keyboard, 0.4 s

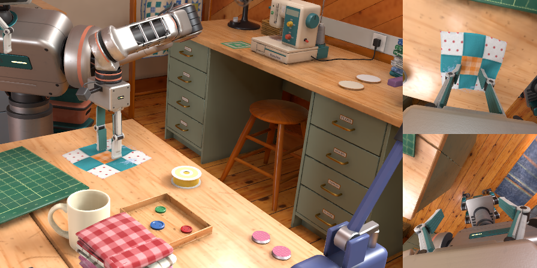R -584 436 1471, 0 100 0, -99 0 16, 144. L -196 605 1249, 0 100 -1, -70 1 71, 50. Camera 630, 3 40 91, 100 -7 0

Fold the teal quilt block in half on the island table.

L> d1 w1
